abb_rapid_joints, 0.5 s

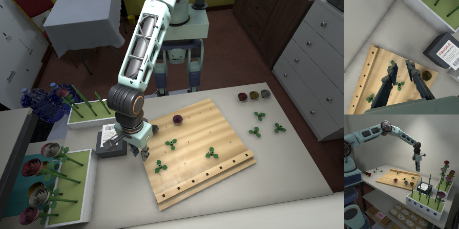R joints 0 64 -25 58 25 53 6, 708 -161 945, 14 -8 -99, -49 -87 0, 30. Torso joints 450. Base. Camera 904 -18 1524, -53 -3 -85, 2 100 -5
MoveAbsJ [0.2,64.1,-25.5,58.3,24.6,53.3,5.6], vmax, fine, tool0;
g_MoveTo 29.9;
Set_torso [450.4];
Set_base [0.0,0.0,0.0];

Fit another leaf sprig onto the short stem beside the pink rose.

MoveAbsJ [-4.4,70.4,-24.0,57.3,24.9,47.3,10.0], vmax, fine, tool0;
Set_base [-0.2,-0.2,0.0];
